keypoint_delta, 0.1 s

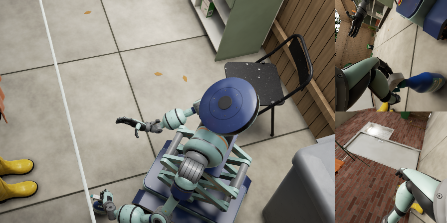R -41 2086 1111, -62 -32 -72, -75 0 66, 96, tips 15 -36 106, 21 130 107, 4 131 108, -13 131 105. L -164 2311 741, -56 82 13, -22 1 -98, 55, tips 15 -9 125, 24 -78 125, 6 -78 125, -10 -40 66. Camera 2573, 9 85 51, 99 -10 0

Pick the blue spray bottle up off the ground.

Rt500500500m500500500r500500500 L496506501502500507499501493t500498500i500505500m500505500r500500500
